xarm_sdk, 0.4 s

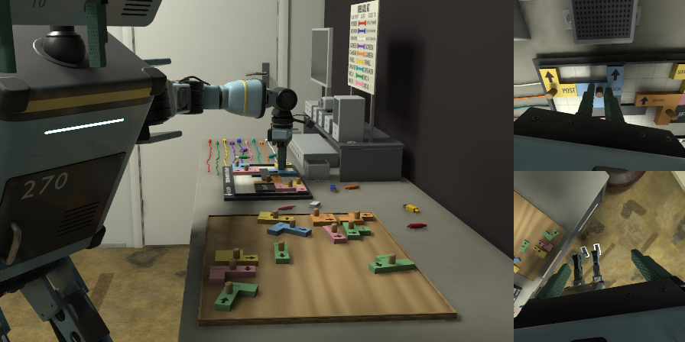R 411 -232 414, 0 0 -100, 0 -100 0, 110. L 84 818 39, 0 0 -100, 38 -92 0, 19. Base. Camera 950 -638 444, -53 81 -24, 83 55 0
right.set_servo_cartesian([410.8, -232.5, 414.0, -180.0, -0.1, 0.0])
right.set_gripper_position(850)
left.set_servo_cartesian([83.8, 818.4, 39.3, -179.9, 0.1, 22.4])
left.set_gripper_position(143)
base.move(0.0, 0.0, 0.0)

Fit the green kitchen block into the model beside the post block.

left.set_servo_cartesian([100.4, 802.6, 82.1, -179.9, 0.1, 21.9])
left.set_gripper_position(209)
